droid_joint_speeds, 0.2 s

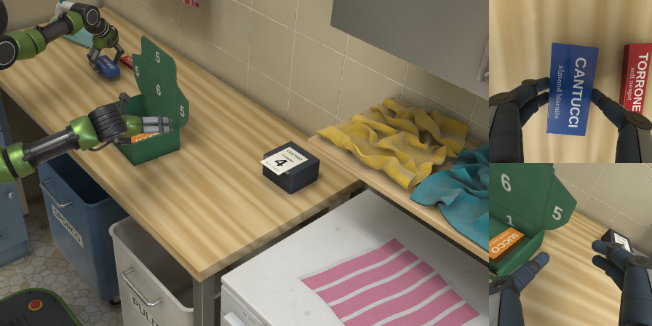R joints 16 -23 127 47 -81 20, 484 -205 176, 90 9 -42, 29 -84 45, 59, tips 0 -38 145, 12 37 146, -12 38 146. L joints 15 22 71 6 -52 152, 660 396 48, 2 21 -98, 99 -11 0, 50, tips 0 34 145, 12 -34 147, -12 -34 147. Torso joints 755. Base. Camera -244 -1383 1102, 53 60 -60, 76 -64 3

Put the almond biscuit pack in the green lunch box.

[0.00, 0.00, 0.00, 0.00, 0.00, 0.00, 0.53, 0.000, 0.000, 0.000, 0.000, 0.000, 0.000, 0.000, 0.000, 0.000, 0.02, -0.17, 0.58, 0.48, -0.54, -0.73, 0.72, 0.000, 0.000, 0.000, 0.000, 0.000, 0.000, 0.000, 0.000, 0.000, 0.000, 0.000, 0.000, 0.00]
